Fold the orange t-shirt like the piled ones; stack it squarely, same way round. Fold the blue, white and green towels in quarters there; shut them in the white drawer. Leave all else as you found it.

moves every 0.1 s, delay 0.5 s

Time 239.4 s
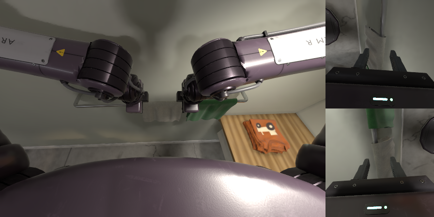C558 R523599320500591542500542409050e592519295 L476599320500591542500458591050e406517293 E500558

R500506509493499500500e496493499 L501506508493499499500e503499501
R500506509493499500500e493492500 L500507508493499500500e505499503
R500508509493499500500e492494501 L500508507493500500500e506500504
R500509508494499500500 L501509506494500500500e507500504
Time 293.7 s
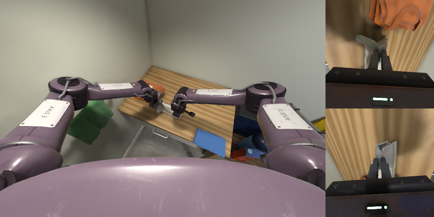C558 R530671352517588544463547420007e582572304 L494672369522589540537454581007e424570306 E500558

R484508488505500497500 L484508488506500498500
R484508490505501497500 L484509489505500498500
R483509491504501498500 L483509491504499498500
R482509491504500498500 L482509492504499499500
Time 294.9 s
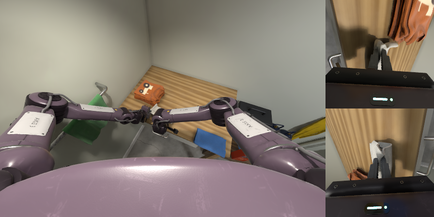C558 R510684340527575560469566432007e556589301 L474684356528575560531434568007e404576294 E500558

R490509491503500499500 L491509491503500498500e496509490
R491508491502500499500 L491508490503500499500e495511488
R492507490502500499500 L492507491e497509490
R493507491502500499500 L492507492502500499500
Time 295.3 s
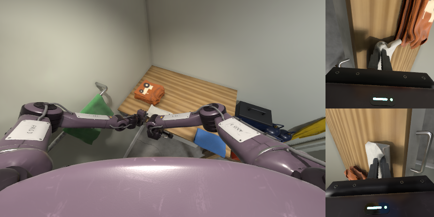C558 R503689335529571564470570435007e546594296 L467689352529572564530430565007e400582288 E500558

R494507492502500499500 L494507492502500499500
R495505494 L495506493502500500500
R497503495 L497503496
hold
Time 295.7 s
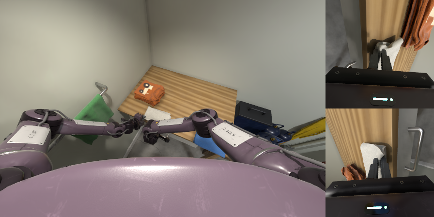C558 R499693332531569566471572437007e542597293 L463693348531569566529427563007e398585284 E500558

hold
hold
R501499499500500500513 L501500498499500500513
hold
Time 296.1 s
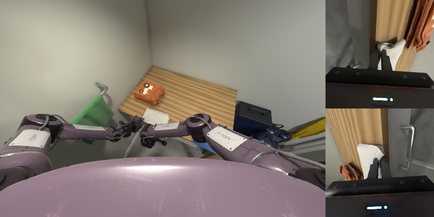C558 R496696329531567567472574439007e537599289 L460696346531567568528426561007e398587282 E500558

hold
hold
L501499500
hold
R502499499500500501516 L502499500501500500516
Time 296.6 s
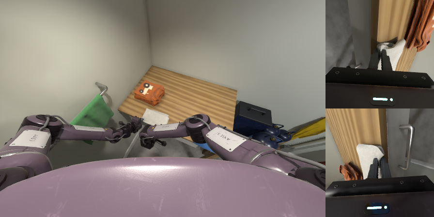C558 R495696329531567567472574439007e536600289 L460696346531567568528426561007e397587281 E500558

hold
R501499500
hold
R501500499500500500514 L500499498500500500514
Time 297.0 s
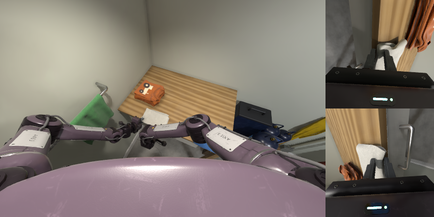C558 R496696329532567567472574439020e537600289 L460697345531567567528426561020e398587281 E500558

R501500498
R500500497 L500499497
R499498495 L499498496
R498496492 L498496493
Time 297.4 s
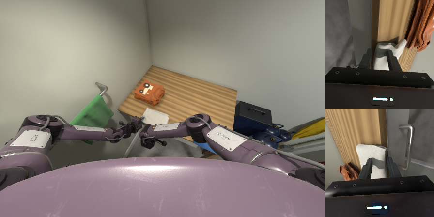C558 R495696329531567567471574439036e537599289 L460697346531567568528425560036e398588281 E500558

R497493489 L497493489
R495490486 L494490486499500501500
R494486483499500500500 L493486484e484491489
R497479485496500501500 L496479486496500502500e481486488
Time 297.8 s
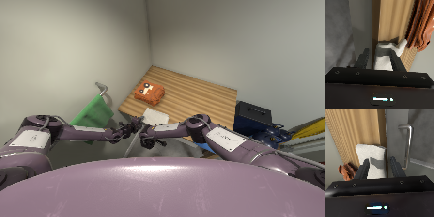C558 R495697328531567567472574439050e537600289 L460696345531567568528425561050e397588281 E500558

R504470491492499504500e531508501 L502469492492499504500
R511466498489498505500e544511498 L508465499489498505500
R516468503489498505500e543513490 L512468501488498505500
R521472507490497506500e539506493 L515471504488499504500
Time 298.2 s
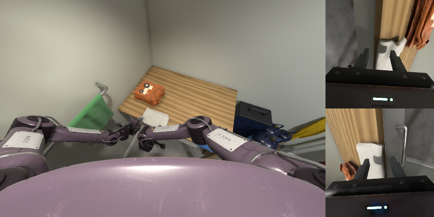C558 R493693323531568567472574439050e537601288 L457693340531568567528426561050e394585279 E500558

R525475511490495507500e541493506 L518475507487499503500
R528478515490494508500e548480515 L521478510486498502500
R531480517489494509500 L524480513486498501500
R532481518490493509500 L526481514486497500500
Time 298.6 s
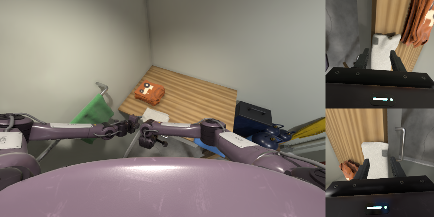C558 R495680321525578558469563429050e551605287 L459680338526577558531436571050e387576276 E500558

R531481518491492509500 L526481513487497499500
R529481517492493508500 L524481510488497499500
R526481514493493507500 L521481508490497498500
R522481511495494506500 L517481505493496498500
